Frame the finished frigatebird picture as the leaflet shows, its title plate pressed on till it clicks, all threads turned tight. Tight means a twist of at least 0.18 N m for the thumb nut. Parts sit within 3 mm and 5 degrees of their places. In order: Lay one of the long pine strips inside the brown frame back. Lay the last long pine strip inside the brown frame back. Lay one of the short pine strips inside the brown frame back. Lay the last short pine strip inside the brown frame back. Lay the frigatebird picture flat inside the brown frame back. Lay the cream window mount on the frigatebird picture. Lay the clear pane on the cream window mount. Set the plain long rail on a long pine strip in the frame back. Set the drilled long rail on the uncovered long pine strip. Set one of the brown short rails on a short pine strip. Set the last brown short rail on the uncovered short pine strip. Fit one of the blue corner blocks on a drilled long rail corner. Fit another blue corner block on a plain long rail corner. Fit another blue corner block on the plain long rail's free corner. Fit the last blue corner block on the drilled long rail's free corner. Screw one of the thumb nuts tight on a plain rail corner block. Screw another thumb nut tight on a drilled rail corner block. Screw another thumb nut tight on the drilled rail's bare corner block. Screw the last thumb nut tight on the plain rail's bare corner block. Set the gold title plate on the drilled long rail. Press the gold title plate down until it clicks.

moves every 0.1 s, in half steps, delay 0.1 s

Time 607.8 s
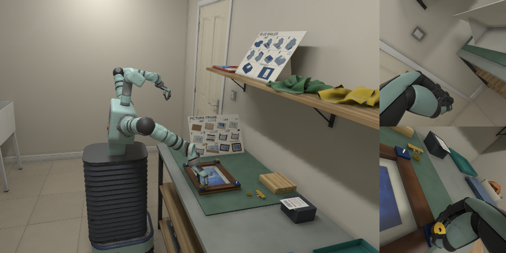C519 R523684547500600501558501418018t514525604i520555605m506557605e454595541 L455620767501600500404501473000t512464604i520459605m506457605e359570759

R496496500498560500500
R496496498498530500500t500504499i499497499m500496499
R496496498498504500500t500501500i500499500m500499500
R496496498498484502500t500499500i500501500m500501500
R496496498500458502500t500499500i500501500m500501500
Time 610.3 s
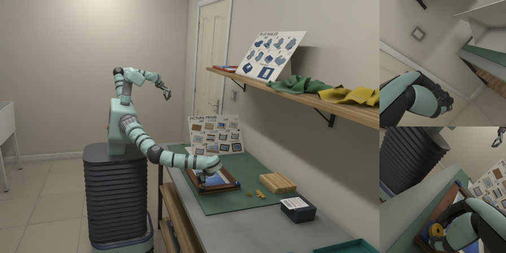C519 R523684547500600501469500595021t513522604i519555605m506555604e462639539 L455619767501600500404501473000t512464604i520459605m506457605e359569759

Rt500510498i500497500m500498500
hold
R496494500498508502500
R496494500498516500500
R496496500498536500500
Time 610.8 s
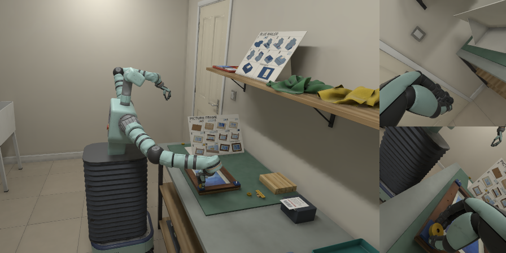C519 R523684547501600500473500596020t513522605i520554605m506554605e461638538 L455620767501600500404501473000t512464604i520459605m506457605e359569759

R496496500500558500500
R494496500500580500500
R496496500500596500500t502510498
R496496502500604500500t503511498i499496499m500496499
R496496502500606500500
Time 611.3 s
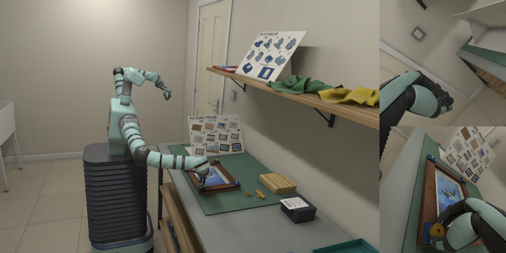C519 R523684546500600500547500588019t511523604i520554605m506555605e442634527 L455619767501600500404501473000t512464604i520459605m506457605e359569759

R496496500498608500500e436440473
R496496498498608500500t504508498i500497499m499497499
R496496500500600498500t503505499i500497499
R496496506500590498500t502503499i500497499m500498499e504430508
R496498508502590500500i499497499e510474506
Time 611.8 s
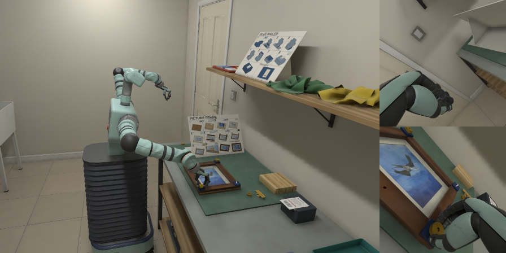C519 R522684546499600500599501513020t514524605i520556605m505556605e433615525 L455620767501600500404501473000t512464604i520459605m506457605e359570759

R498498504500598498500t501503499m500496499e528486510
R498496500498604498500t501506498i499496499m500493498
R498496500498606498500t501509498i499495499m500492498
R498494500498604498500e609382596
R496494500498596500500
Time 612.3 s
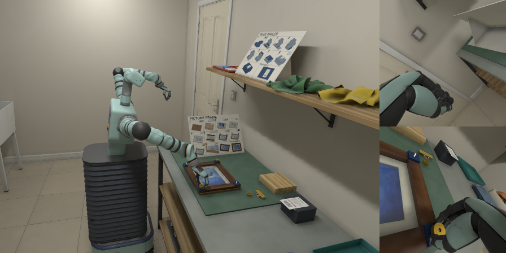C519 R523684546500600501568501427019t514524604i520555605m506556605e451598537 L455620767501600500404501473000t512464604i520459605m506457605e359570759

R496496502498580500500t500506499i499496499m500496498
R496494502498552500500t500507499i499495499m500495498
R496494500498524500500t500504499i499497499m500497499
R496496500498500500500t500501500i500499500m500499500
R496496500500478500500t500499500i500501500m500501500
